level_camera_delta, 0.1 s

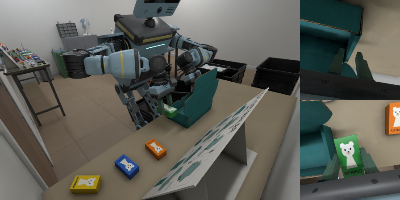R 57 372 553, 19 97 -18, -70 0 -71, 43. L 264 398 742, 40 81 -43, 72 1 69, 26. Base. Camera 478, -3 50 87, 100 5 0

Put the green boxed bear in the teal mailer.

R544484530500501500496 L525481529493489519510 B500500500
